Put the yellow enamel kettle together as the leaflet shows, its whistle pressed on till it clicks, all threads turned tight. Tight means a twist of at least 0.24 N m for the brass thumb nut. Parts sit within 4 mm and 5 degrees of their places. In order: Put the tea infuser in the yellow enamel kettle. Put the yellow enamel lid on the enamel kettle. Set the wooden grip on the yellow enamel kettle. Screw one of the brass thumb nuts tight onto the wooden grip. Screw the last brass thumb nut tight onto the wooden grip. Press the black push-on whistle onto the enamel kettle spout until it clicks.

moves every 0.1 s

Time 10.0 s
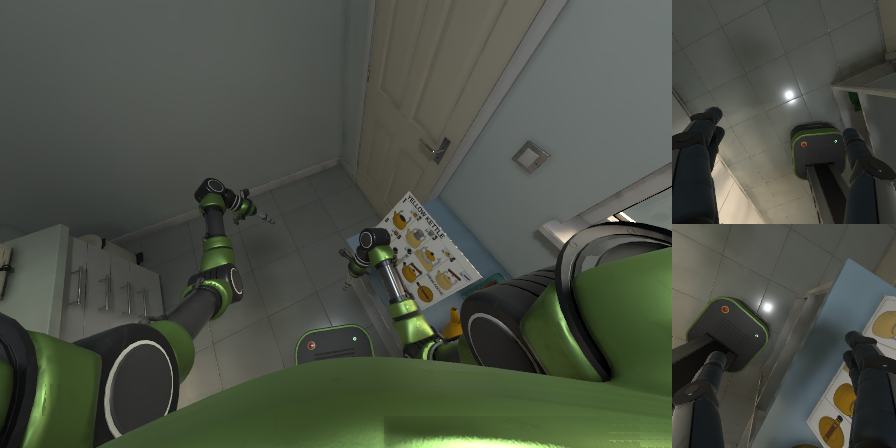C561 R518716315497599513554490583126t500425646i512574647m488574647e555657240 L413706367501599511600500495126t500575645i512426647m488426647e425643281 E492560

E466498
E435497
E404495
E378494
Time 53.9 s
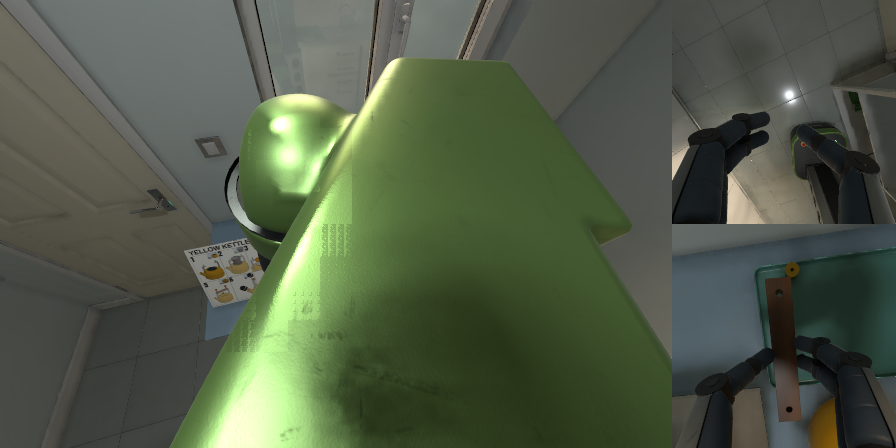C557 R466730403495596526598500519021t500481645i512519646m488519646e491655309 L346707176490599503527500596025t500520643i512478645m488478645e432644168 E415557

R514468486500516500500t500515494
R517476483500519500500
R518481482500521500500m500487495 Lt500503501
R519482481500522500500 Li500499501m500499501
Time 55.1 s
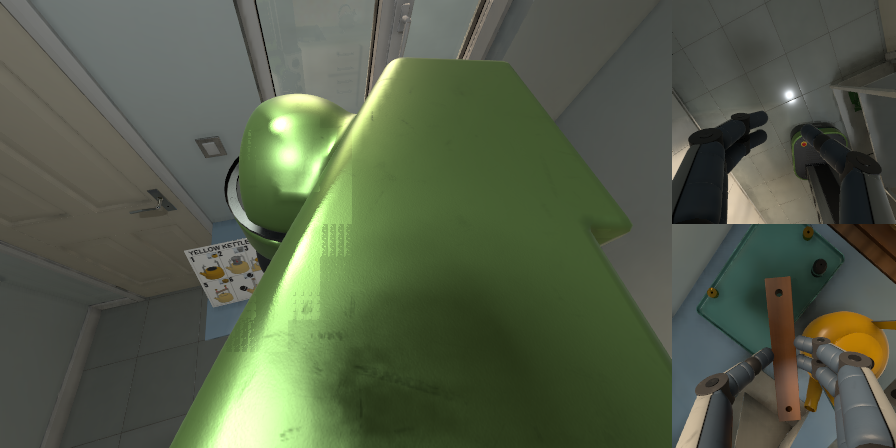C557 R485710383514597521582500443021t500481645i512519646m488519647e492658276 L346707176490599503527500596036t500527646i512474647m488474647e432644168 E415557

R519483482501522500500
R519483482500522500500
R519483482500523500500
R520484481500523499500
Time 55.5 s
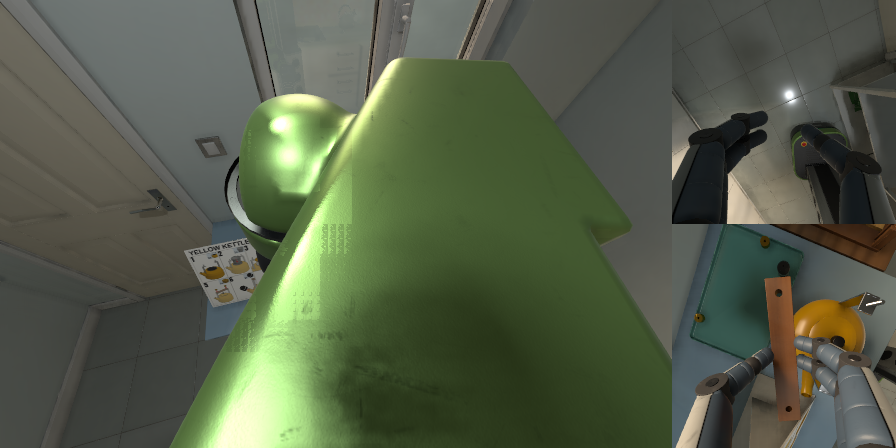C557 R491705377519597518566501425021t500481645i512519646m488519647e492657268 L346707176490599503527500596036t500527646i512474647m488474647e432644168 E415557

R520484482500522499500
R520484482500522500500
R519485482500522500500
R518489483500521500500
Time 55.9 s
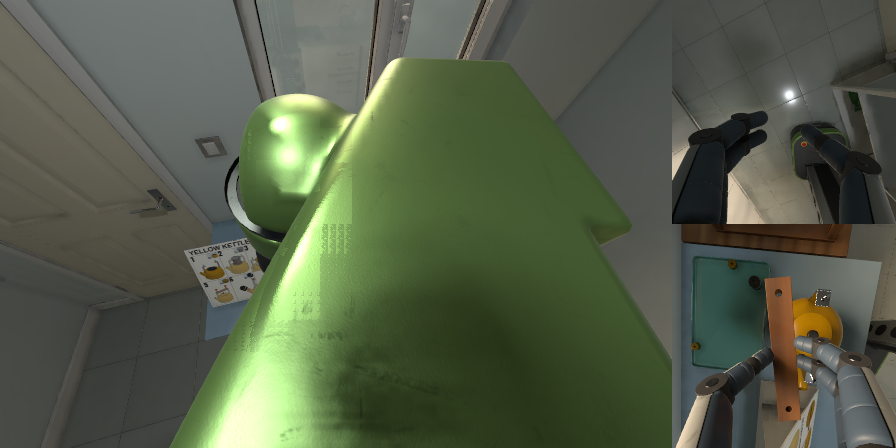C557 R498699371523597512542501409021t500481645i512519646m488519647e492656263 L346707176490599503527500596036t500527646i512474647m488474647e432644168 E415557

R515498486500517499500t500512496m500490496
R512508489499513499500t500511496
R508513494499508500500
R505515497500504500500
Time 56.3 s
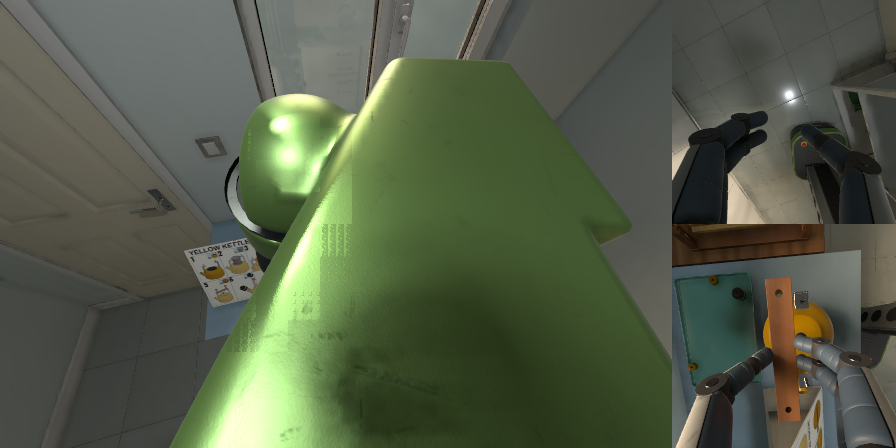C557 R503701366525597507525500403021t500481645i512519646m488519646e492655260 L346707176490599503527500596036t500527646i512474647m488474647e432644168 E415557

R503511499
R501507499
hold
hold
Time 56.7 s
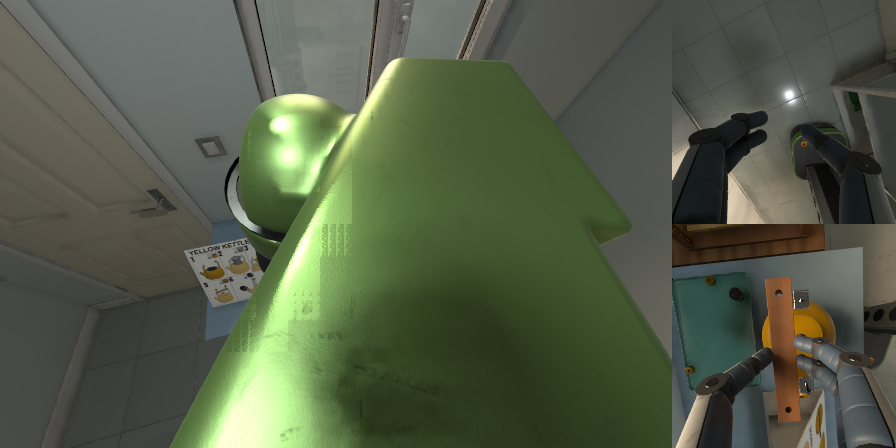C557 R503703366525596507524501403021t500481645i512519646m488519646e492655259 L346707176490599503527500596036t500527646i512474647m488474647e432644168 E415557

R501500500
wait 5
R501500501 L501499501
hold
hold
hold
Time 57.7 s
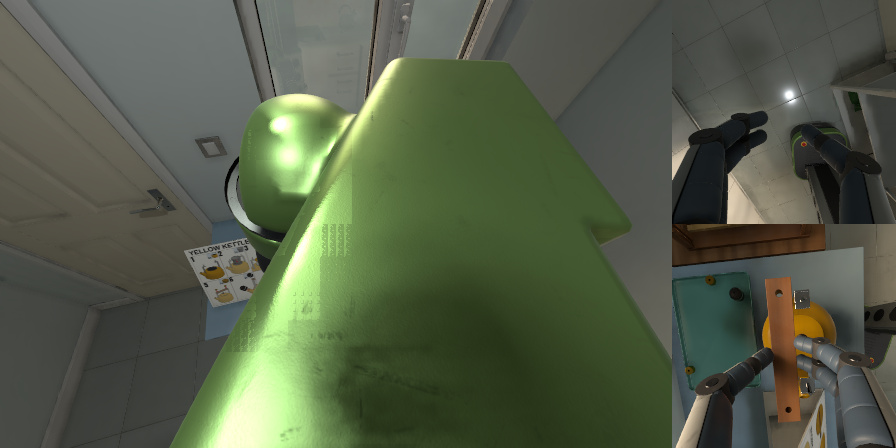C557 R503703366525596507524501403021t500481645i512519646m488519646e492655259 L346707176490599503527500596036t500527646i512474647m488474647e432644168 E415557

R503500494499500500500
R505501488
R506502483498500500500
R505503482498500499500
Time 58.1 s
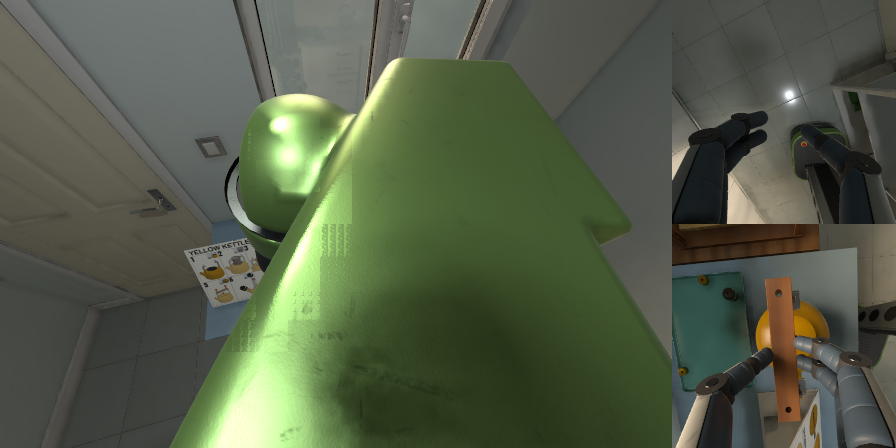C557 R504704362525597505524499403021t500481645i512519646m488519646e491654257 L346707176490599503527500596036t500527646i512474647m488474647e432644168 E415557

R504503486498500499500
R503503492
R503502497
L501499500
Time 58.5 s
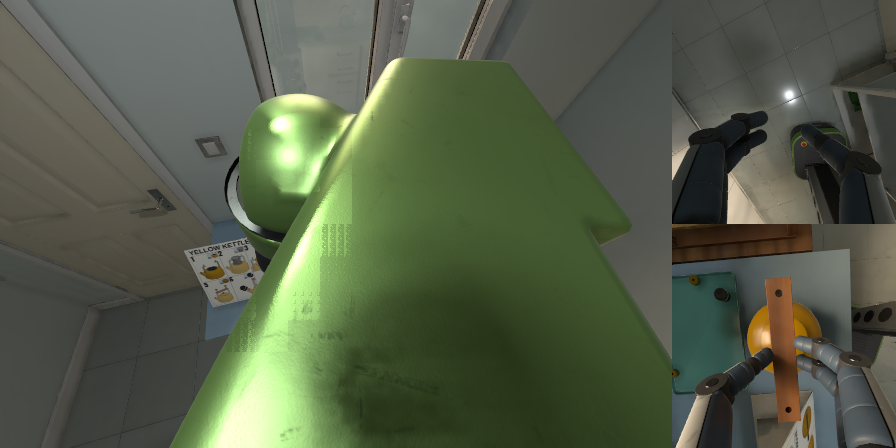C557 R505705359526596504524498403021t500481645i512519646m488519646e491653254 L346707176490599503527500596036t500527646i512474647m488474647e432644169 E415557

hold
R501500500
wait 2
R501502500
R501504500
R501505500
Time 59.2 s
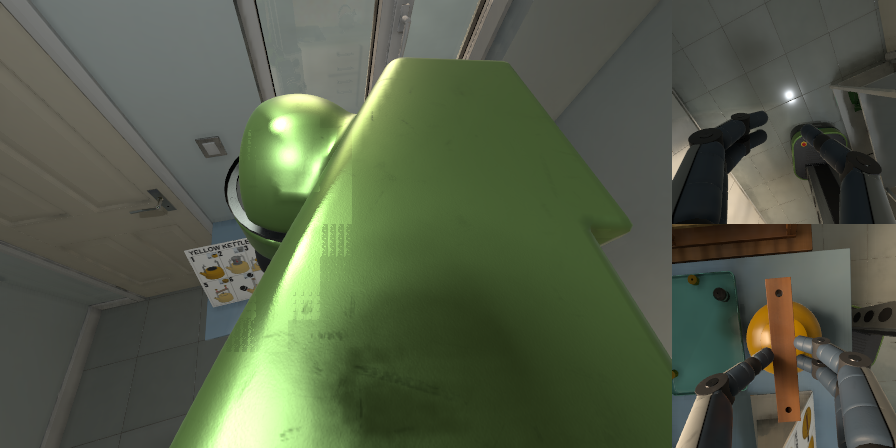C557 R505706359526596504524497403021t500481645i512519646m488519646e491653254 L346707176490599503527500596036t500527646i512474647m488474647e432644168 E415557

R501506500
R501506500
R501506500
R501506500
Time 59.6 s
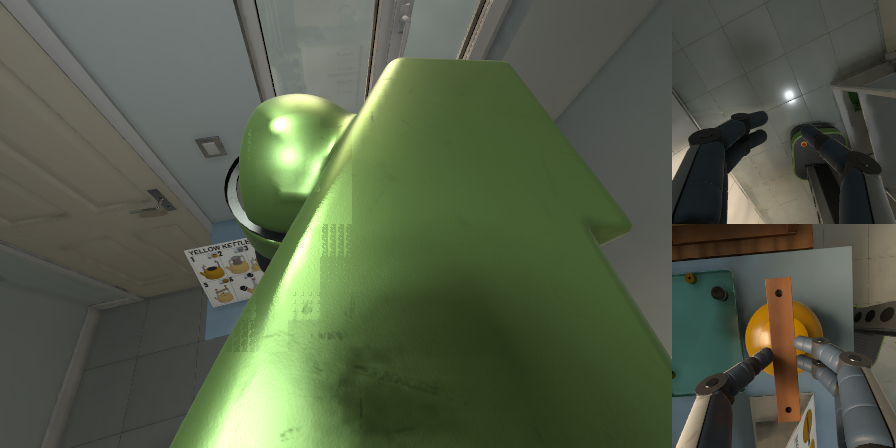C557 R505708359526596504524497403021t500481645i512519646m488519646e491653254 L346707176490599503527500596036t500527646i512474647m488474647e432644168 E415557

R501506500
R501506500
R500506500
R500506500
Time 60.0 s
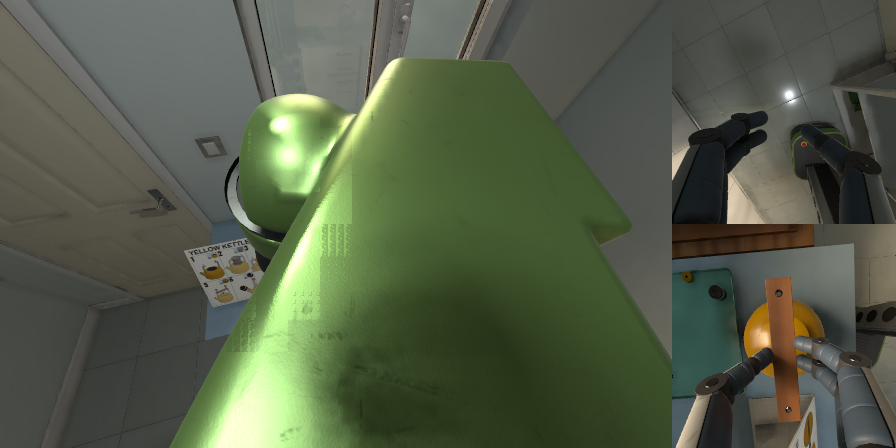C557 R505710359526596504524497403021t500481645i512519646m488519646e491653254 L346707176490599503527500596036t500527646i512474647m488474647e432644168 E415557

R501506500
R501506500
R501505500
R501503500
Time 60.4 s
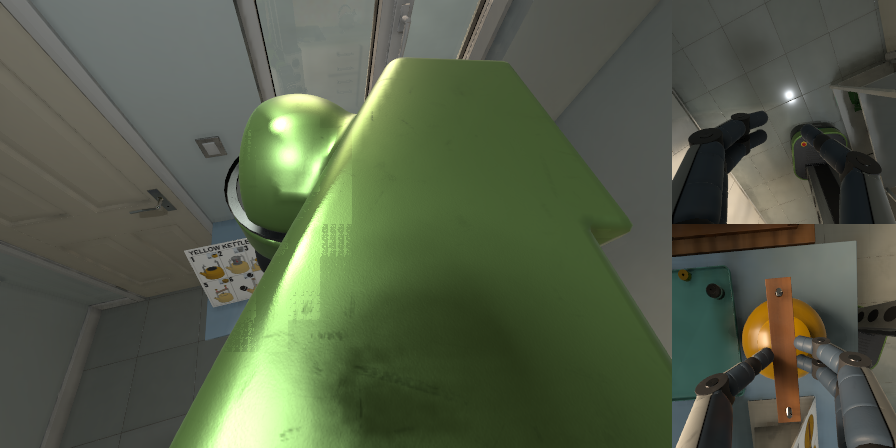C557 R504712359526596504524497403021t500481645i512519646m488519646e491653254 L346707176490599503527500596036t500527646i512474647m488474647e432644168 E415557

Rt500511497i500490497m500489497
Rt500512496i500489496m500488496
Rt500514495i500488495m500487495
R501500501t500515494i500487495
Rt500515495
hold
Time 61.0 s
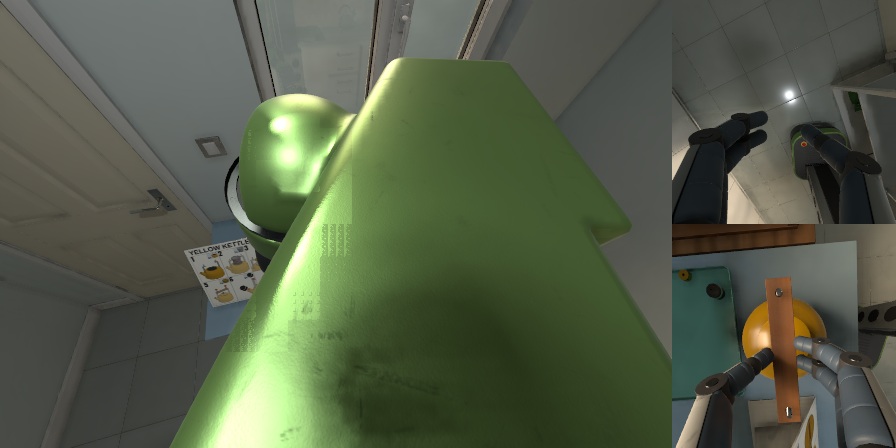C557 R504712359526596504524498403020t500481645i512519646m488519646e491653254 L346707176490599503527500596036t500527646i512474647m488474647e432644169 E415557

R501500500
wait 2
Rt500514495i500488496m500487496
Rt500507498i500494498m500494498
Rt500499500i500501500m500501500
Rt500498500i500502500m500502500
Rt500497500i500503500m500503500
Rt500497500i500503500m500503500
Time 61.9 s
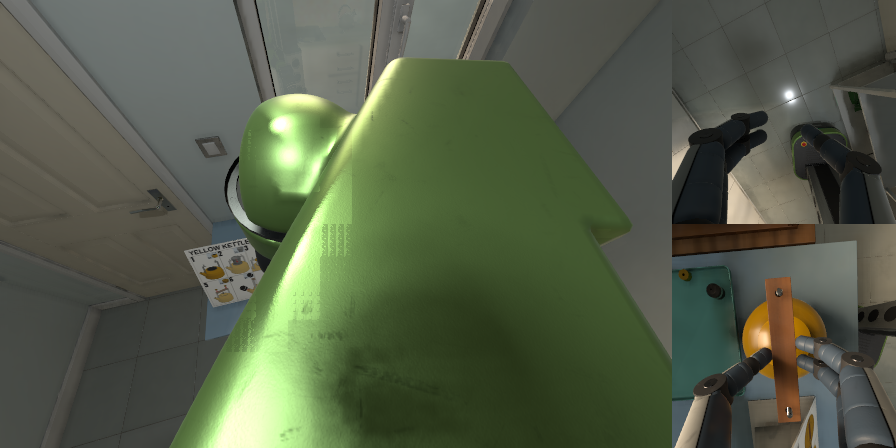C557 R504712359526596504524497403025t500479645i512521646m488521646e491653254 L346707176490599503527500596036t500527646i512474647m488474647e432644168 E415557

Rt500494500i500505500m500505500
hold
hold
hold
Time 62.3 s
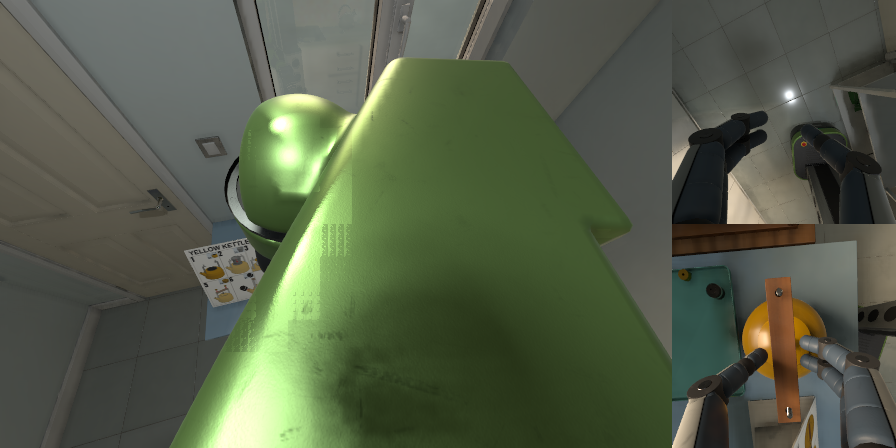C557 R504712359526596504524497403036t500473645i512526646m488526646e491653254 L346707176490599503527500596036t500527646i512474647m488474647e432644168 E415557

Rm500501500
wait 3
R501499500 L501501500
Re500504499 L501504500e499504500
Re500508499 L501507500e499508500
Re500512499 L501510500e499512500
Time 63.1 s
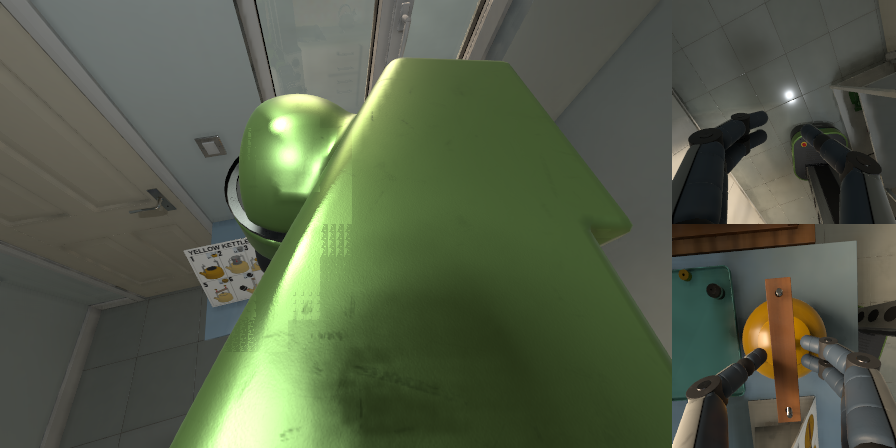C557 R504711359526596504524497403036t500473645i512526646m488526646e491653254 L346707176490599503527500596036t500527646i512474647m488474647e432644168 E415557

R501499500e500515500 L501513500e499514500
Re500518500 L501516500e499517500
Re500520501 L501519500e499520500
Re500523501 L501521500e499522500
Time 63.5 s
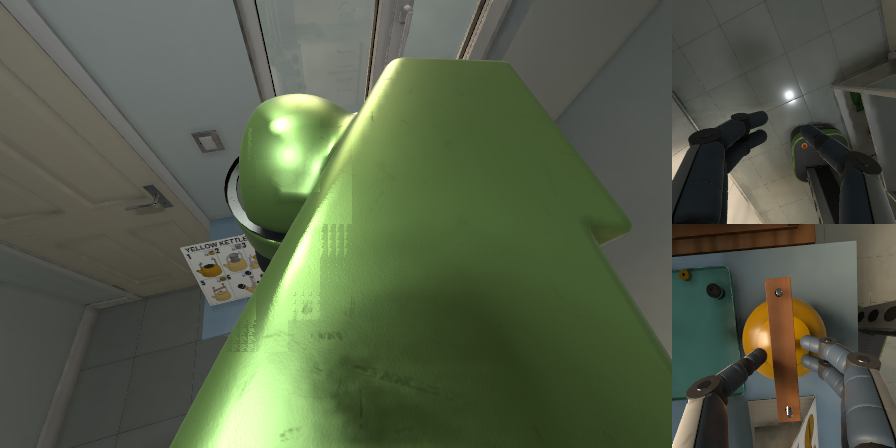C557 R504705359526596504524498403036t500473645i512526646m488526646e491653254 L346707176490599503527500596036t500527646i512474647m488474647e432644168 E415557

Re500524502 L501523500e499523500
R501499500e500525503 L501524500e499524500
Re500526504 L501524500e499524500
Re500526505 L501524500e499525500
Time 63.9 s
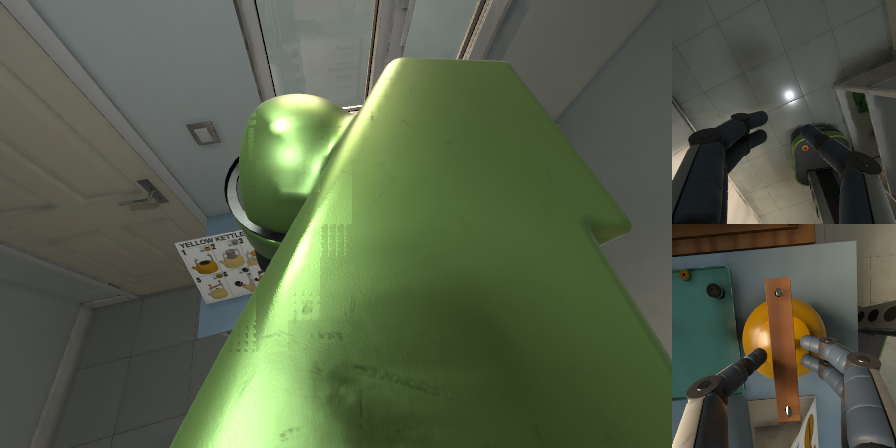C557 R504697359526596504524498403036t500473645i512526646m488526646e491654254 L346707176490599503527500596036t500527646i512474647m488474647e432645168 E415557

Re500527505 L501524500e499525500
Re500527506 L501524500e499525500
Re500527507 L501523500e500525500
Re500526507 L501521500e500523500
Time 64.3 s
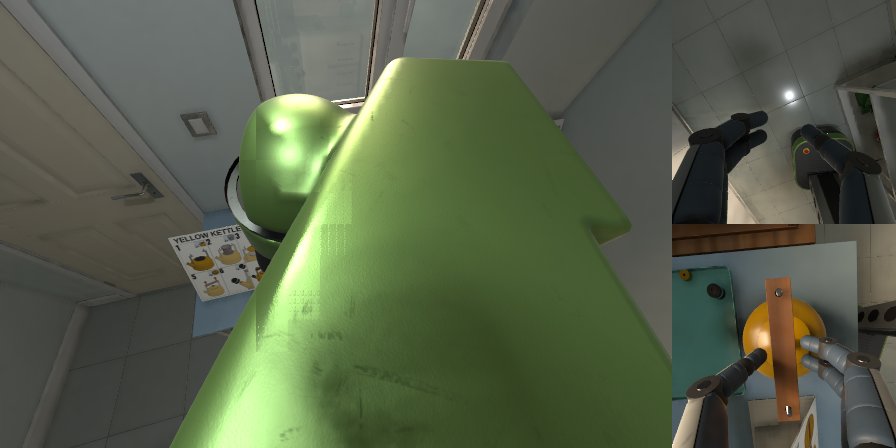C557 R504687359526596504524498403036t500473645i512526646m488526646e491654256 L346707176490599503527500596036t500527646i512474647m488474647e432644168 E415557

Re500523507 L501519500e500520500
R501501500e500519507 L501516500e499517500
Re500516506 L501513500e499514500
L501510500e499511500
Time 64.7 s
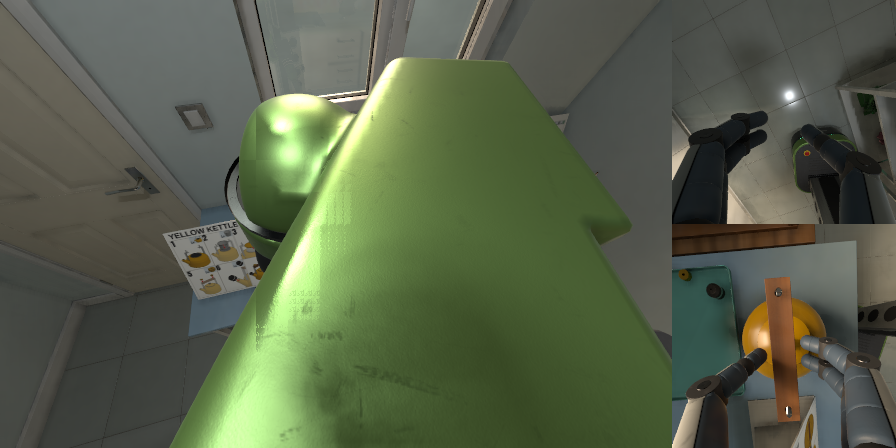C557 R504680359526596504524498403036t500473645i512526646m488526646e491655259 L346707176490599503527500596036t500527646i512474647m488474647e432644168 E415557

L501507500e499507500
hold
hold
hold
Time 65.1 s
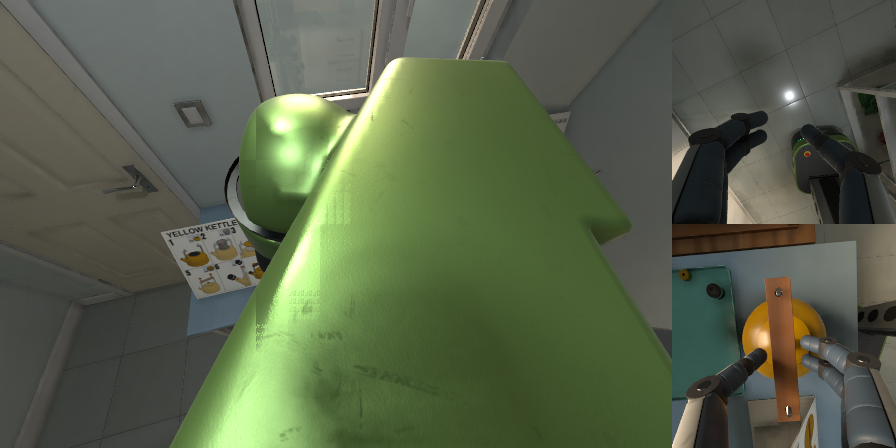C557 R504678359526596504524497403036t500473645i512526646m488526646e491655259 L346707176490599503527500596036t500527646i512474647m488474647e432644168 E415557

R502492500
R502484501500499500500t500502500i500498500m500498500
R502477502499497498500t500506498i500496499m500496499
R502477505499495495500t500502500i500498500m500498500
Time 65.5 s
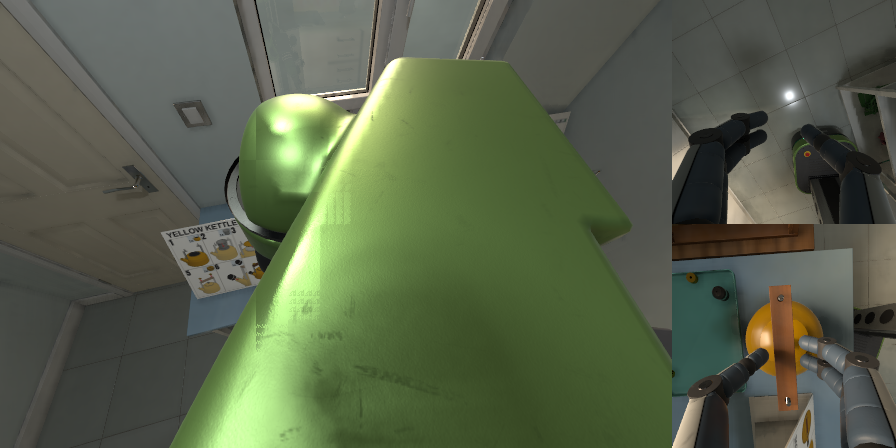C557 R505673360528596504526497404031t500476645i512524646m488524646e491656262 L346707176490599503527500596036t500527646i512474647m488474647e432644168 E415557

R502481508498491492500t500506498i500495499m500495499
R502488511497488489500t500498501i500501501m500501501
R502494512496486487500t500498501i500501501m500501501
R502498513496484485500
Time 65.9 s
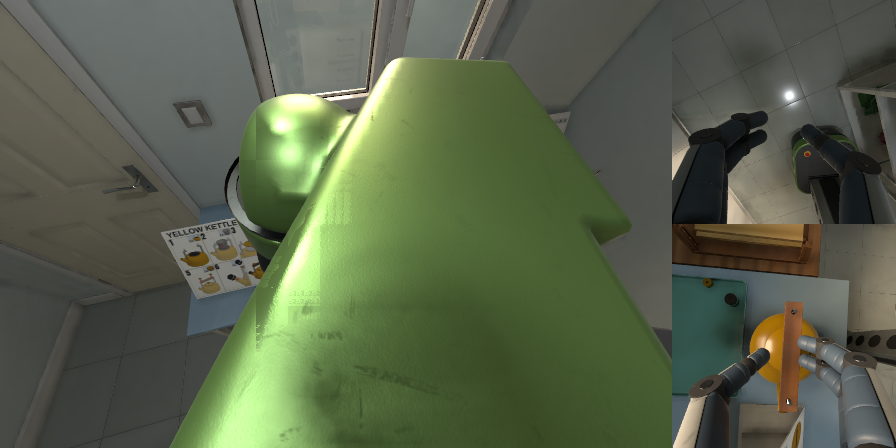C557 R505668363538592506537490408030t500476645i512523646m488523646e492657268 L346707176490599503527500596036t500527646i512474647m488474647e432644168 E415557

R502500513496484485500
R503500513496484485500 L501500500
R503500513496484485500
R503499512496483485500
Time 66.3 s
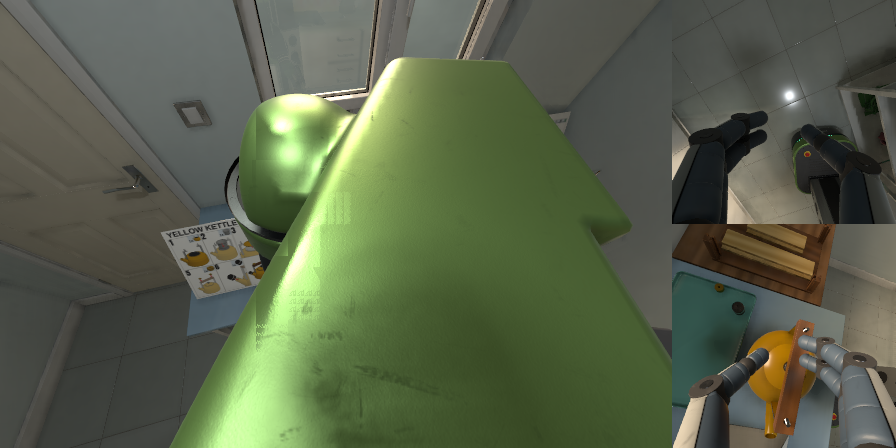C557 R506668368554584510552477418032t500475645i512524647m488524647e493657272 L346707176490599503527500596036t500527646i512474647m488474647e432644168 E415557

R502499512497483485500
R503500512497484485500
R503500513497484485500
R503500513496484485500
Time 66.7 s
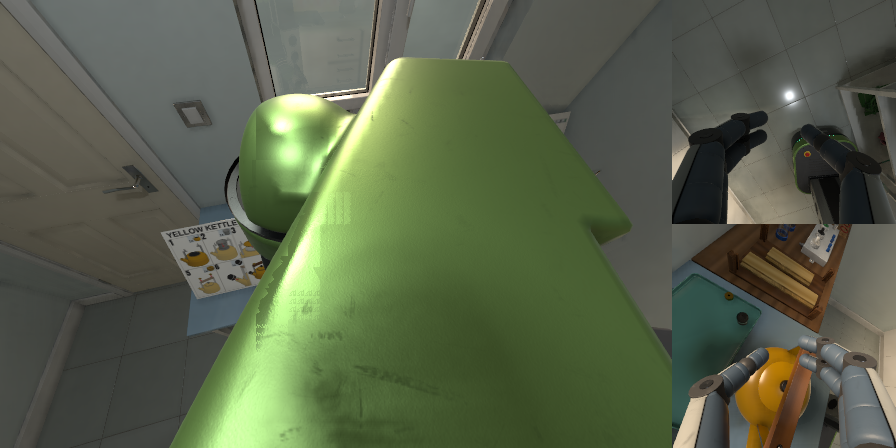C557 R507668373567571520563460433032t500475645i512524647m488524647e494658273 L346707176490599503527500596036t500527646i512474647m488474647e432644168 E415557

R502500512496483485500 L501499500
R501500511496483485500
R499500509496483485500
R497500508495483486500
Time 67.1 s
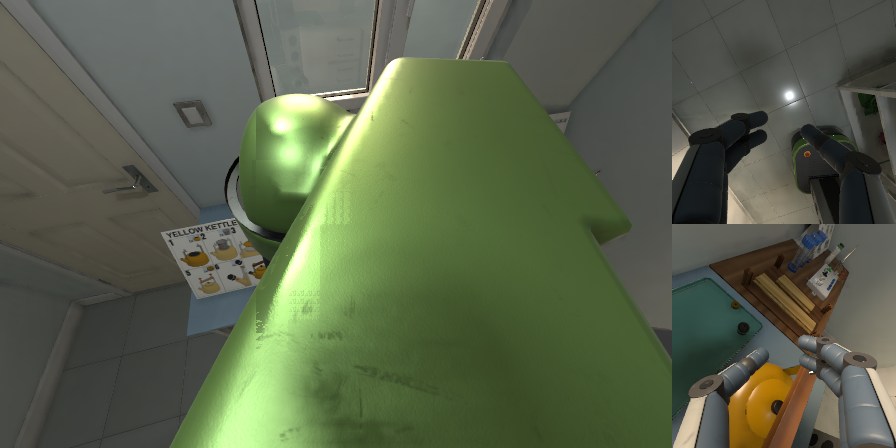C557 R508668377573561530566447447032t500475645i512524647m488524647e495658273 L346707176490599503527500596036t500527646i512474647m488474647e432644168 E415557

R496501507494483486500
R496501507494483487500
R496501507495483487500
R496501507495483487500
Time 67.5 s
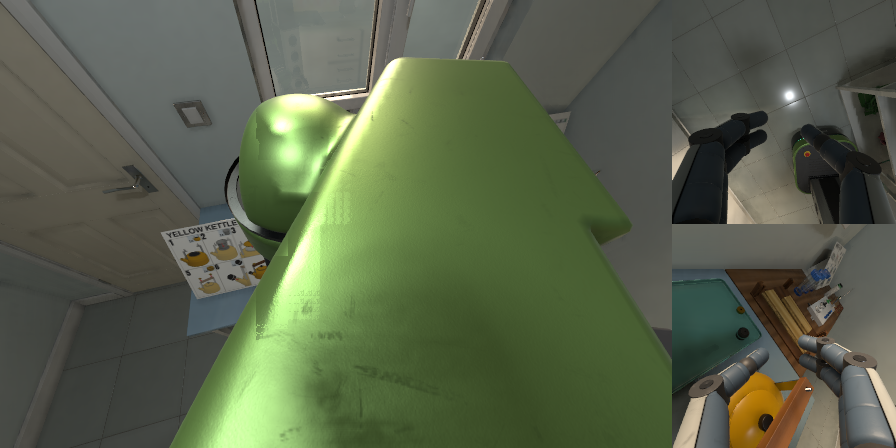C557 R506668380575549544564431468032t500475645i512524647m488524647e495657272 L346707176490599503527500596036t500527646i512474647m488474647e432644168 E415557

R496501507495483486500
R496501506494483486500
R496500506494483486500
R496500507494483486500
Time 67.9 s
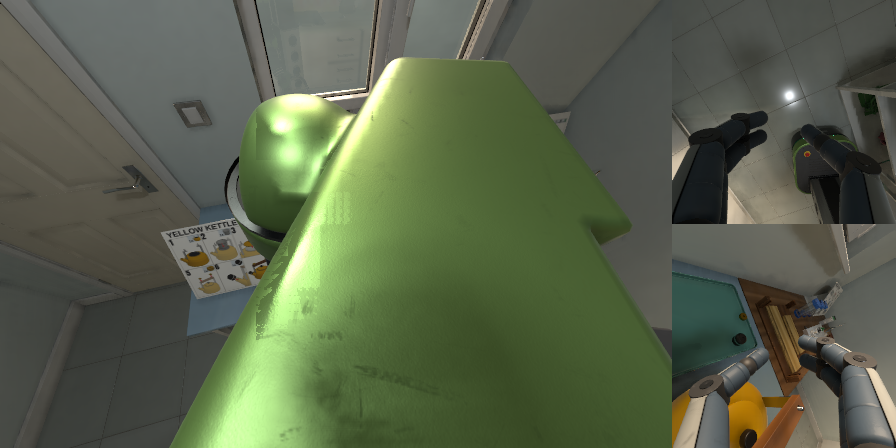C557 R504668383573541555557420484032t500475645i512524647m488524647e496657270 L346707176490599503527500596036t500527646i512474647m488474647e432644168 E415557

R497500507495483486500
R497501507495483487500
R496501507494483487500
R496500507494483487500
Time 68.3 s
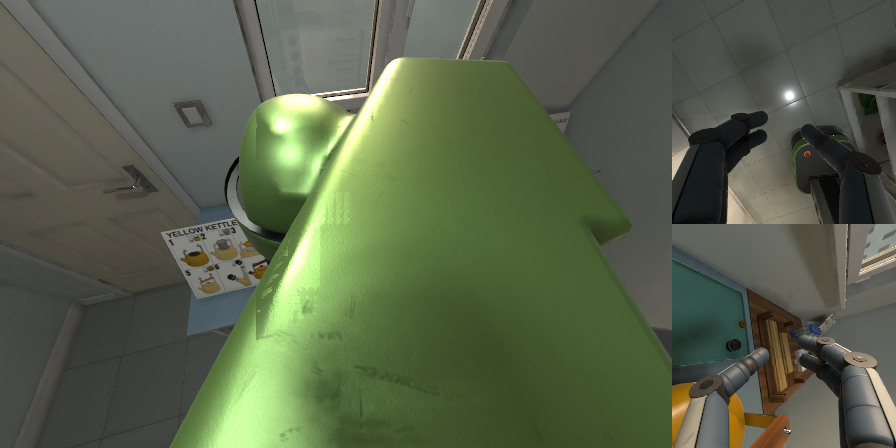C557 R502668386566533567544410501032t500475645i512524647m488524647e497657269 L346707176490599503527500596036t500527646i512474647m488474647e432644168 E415557

R497500507494482487500
R497500507494482487500
R497500507493483487500
R497500507493483488500
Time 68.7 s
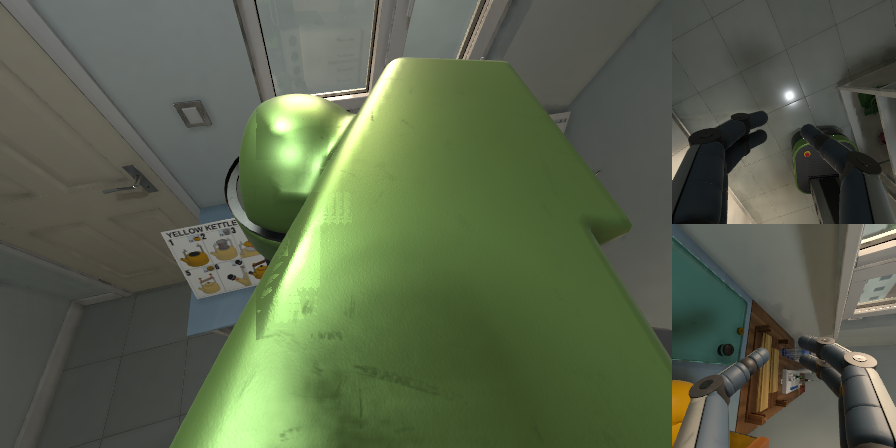C557 R500668389553529579524405518032t500475645i512524647m488524647e497657267 L346707176490599503527500596036t500527646i512474647m488474647e432644168 E415557

R497500507493483488500
R497500507492483488500
R497499507492483487500
R497499508493482488500
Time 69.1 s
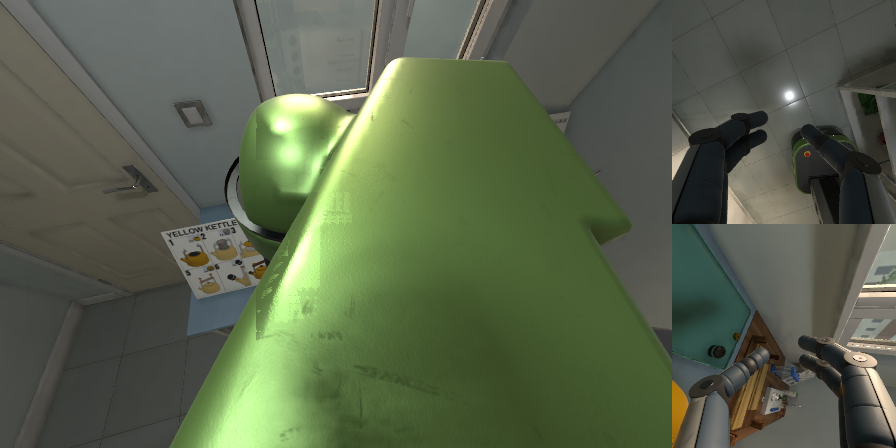C557 R498668392540530587504405531032t500475645i512524647m488524647e496657268 L346707176490599503527500596036t500527646i512474647m488474647e432644168 E415557

R497499508493482488500
R497499508493483488500
R497499507493483487500
R497500507493483487500
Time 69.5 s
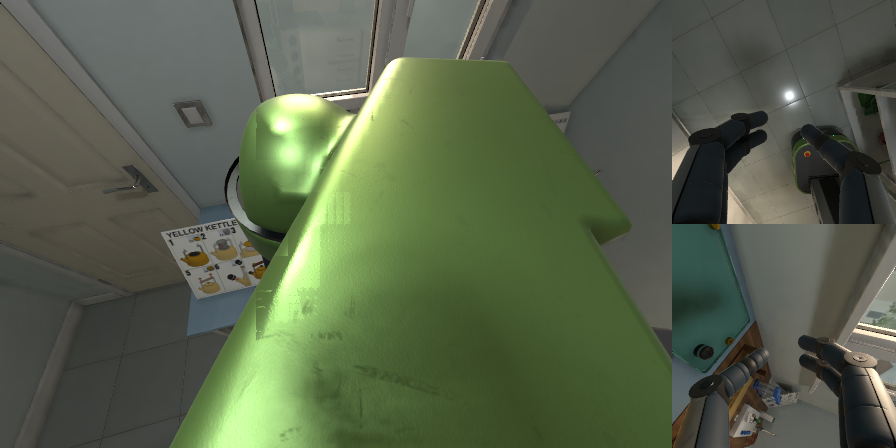C557 R496668395525533591482409538032t500475645i512524647m488524647e495657269 L346707176490599503527500596036t500527646i512474647m488474647e432644168 E415557

R497500508492483488500
R498499508492483488500
R498499508492483488500
R497499508492482488500
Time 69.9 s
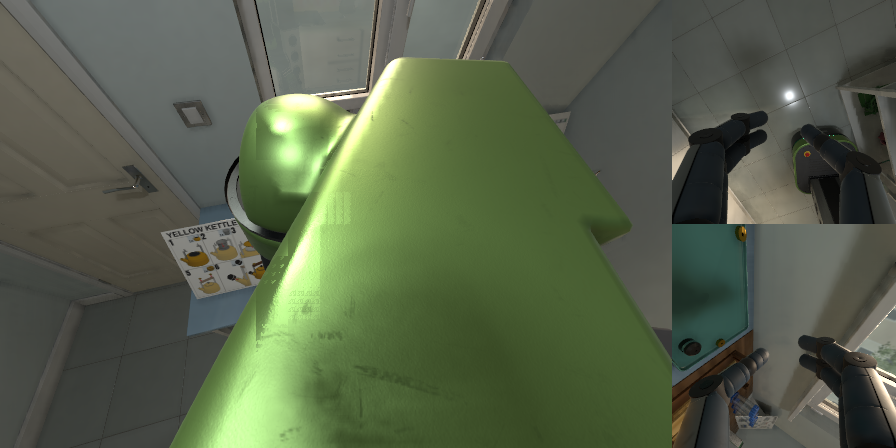C557 R495668397512538592463416540032t500475645i512524647m488524647e494657272 L346707176490599503527500596036t500527646i512474647m488474647e432644168 E415557

R497499508491482488500
R497499508491483489500
R497499508491483489500
R497499509491483489500
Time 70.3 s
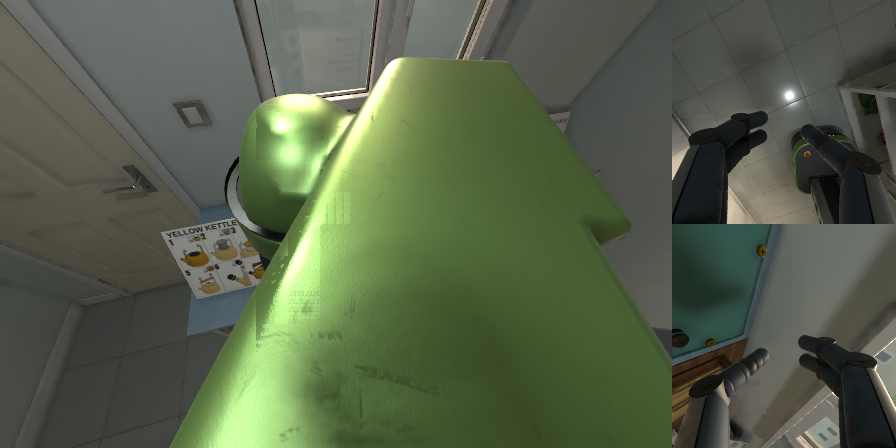C557 R493668400497549587440429538032t500475645i512524647m488524647e493658278 L346707176490599503527500596036t500527646i512474647m488474647e432644168 E415557

R497499509490483489500
R496498509491483489500
R496498508491483488500
R497499508491484489500
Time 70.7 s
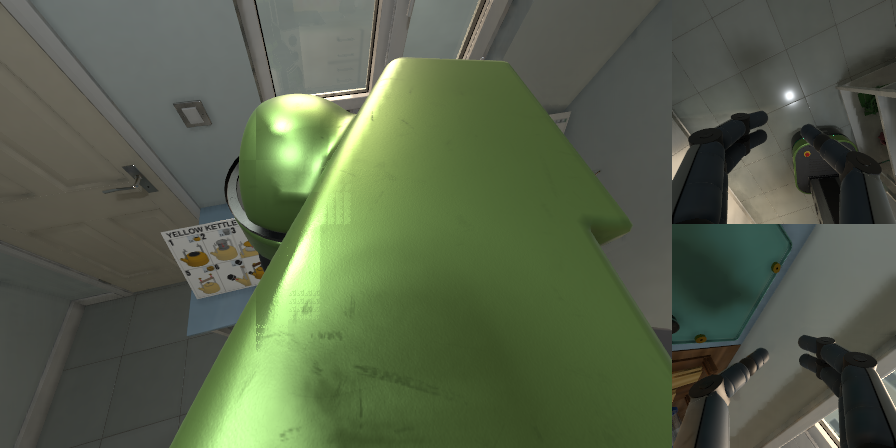C557 R491668403486560579424443530032t500475645i512524647m488524647e492658285 L346707176490599503527500596036t500527646i512474647m488474647e432644168 E415557

R499499505494489492500
hold
hold
hold
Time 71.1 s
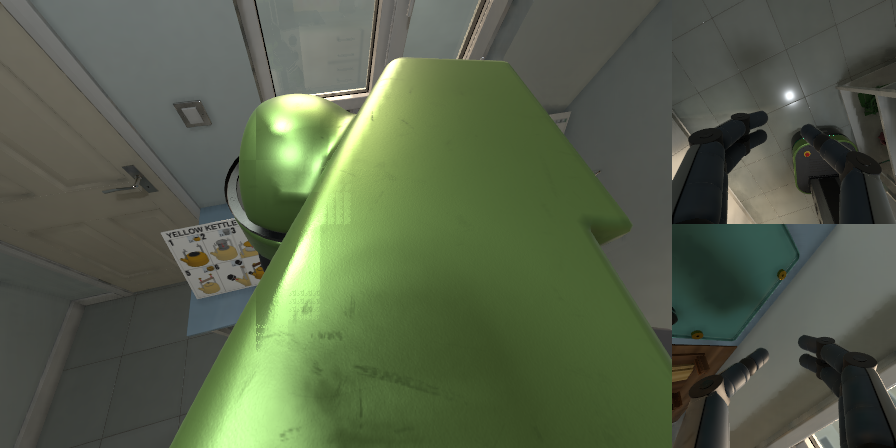C557 R491668404484564575419448527032t500475645i512524647m488524647e492658289 L346707176490599503527500596036t500527646i512474647m488474647e432644168 E415557

hold
hold
R499499503496494497500
R497499506493488492500
R496499509491484490500
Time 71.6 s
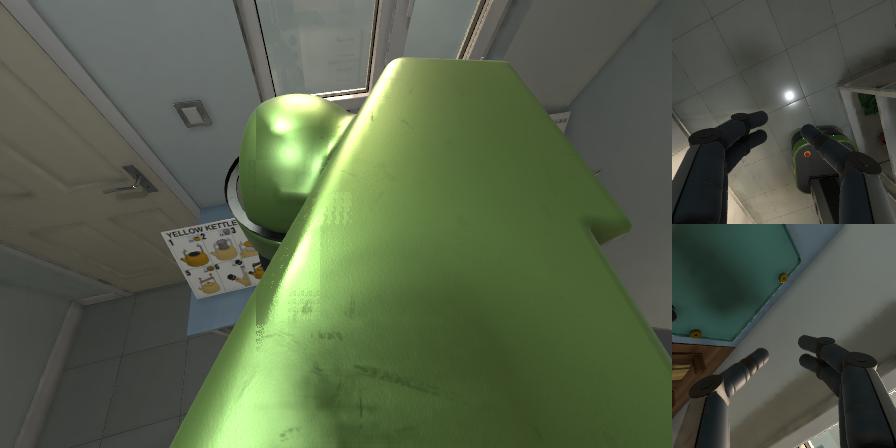C557 R490668405483566573417451525032t500475645i512524647m488524647e492658292 L346707176490599503527500596036t500527646i512474647m488474647e432644168 E415557

R496501508491483489500
R495504508490482489500
R493509506490483489500
R490514505490483489500
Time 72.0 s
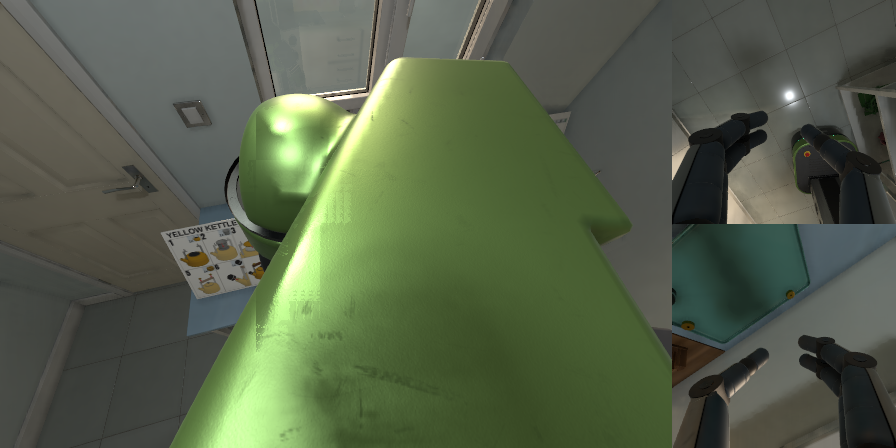C557 R488670408478578558406467509032t500475645i512524647m488524647e491657300 L346707176490599503527500596036t500527646i512474647m488474647e432644168 E415557

R489518504490483489500
R488521504489483489500
R488522504489484490500
R487522504489484490500
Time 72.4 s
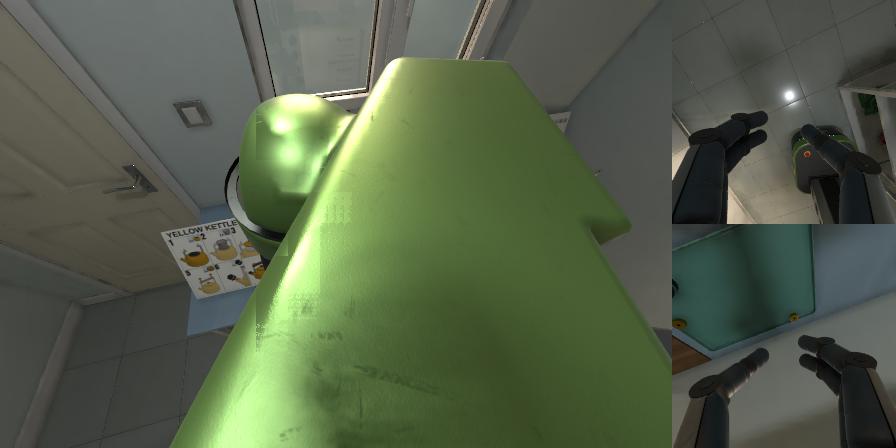C557 R484676409478587544402479494032t500475645i512524647m488524647e489656305 L346707176490599503527500596036t500527646i512474647m488474647e432644168 E415557

R487522504489483490500
R488522503489483489500
R488522503489483489500
R487522503489484490500
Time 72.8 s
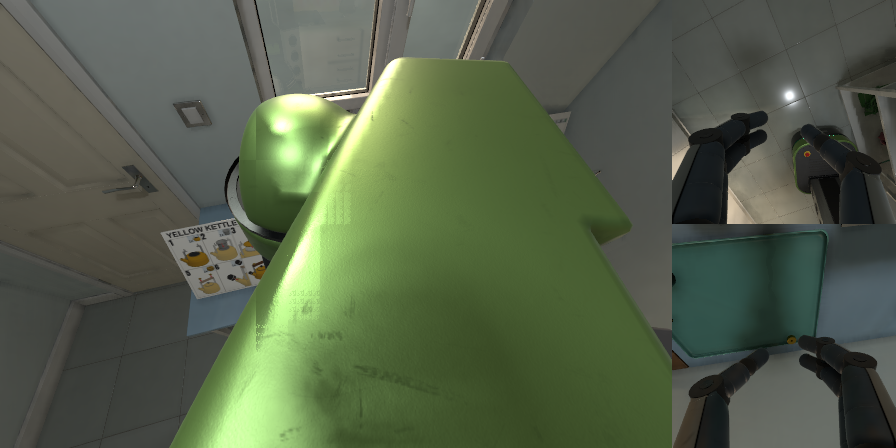C557 R479685410483595527404489476032t500475645i512524647m488524647e487655311 L346707176490599503527500596036t500527646i512474647m488474647e432644168 E415557

R487522504489483490500
R487523504489484490500
R487523505490484490500
R488524509491486491500
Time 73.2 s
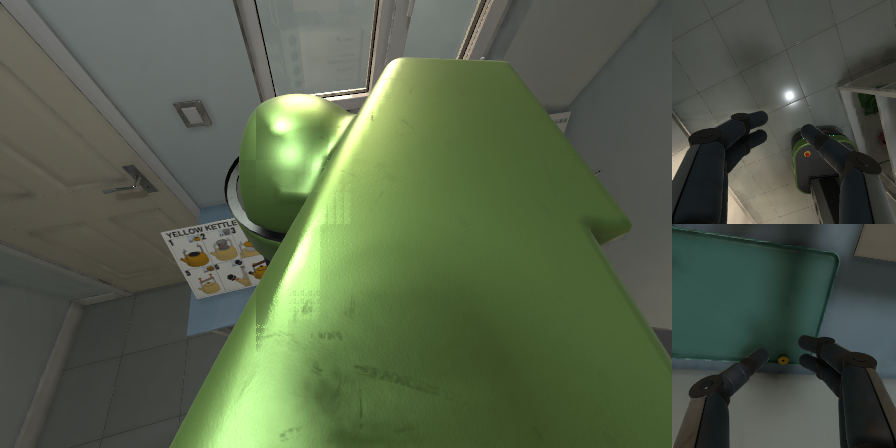C557 R474693412491599510410497457032t500475645i512524647m488524647e484652317 L346707176490599503527500596036t500527646i512474647m488474647e432644168 E415557

R488526514493488493500
R489527521495492495500
R491526526
R493521525499498499500
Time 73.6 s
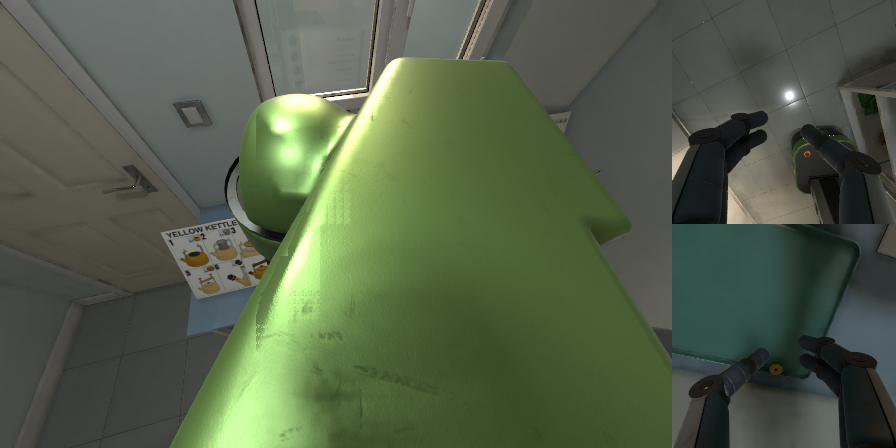C557 R470704419500600500416500445032t500475645i512524647m488524647e480648326 L346707176490599503527500596036t500527646i512474647m488474647e432644168 E415557

R496515519
R498509511
R499504505
hold
